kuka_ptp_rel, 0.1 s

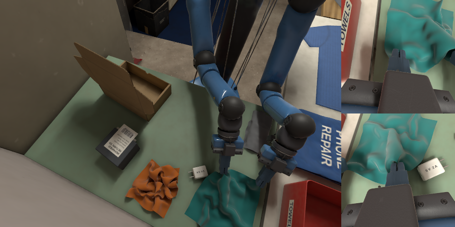R joints -34 47 68 -9 -71 11, 716 182 78, 66 28 -70, 39 -92 0, 1. L joints 12 29 102 11 -87 -11, 701 309 78, 71 -3 -70, -4 -100 0, 1. Torso joints 488. Base. Camera 889 78 702, -41 -23 -88, -45 89 -2

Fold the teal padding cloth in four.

R: PTP_REL {A1 -0.35, A2 -0.98, A3 3.07, A4 -0.58, A5 -2.22, A6 0.50}
R: GRIP(0.2)
L: PTP_REL {A1 0.30, A2 -0.31, A3 1.84, A4 0.21, A5 -1.55, A6 0.07}
L: GRIP(0.0)
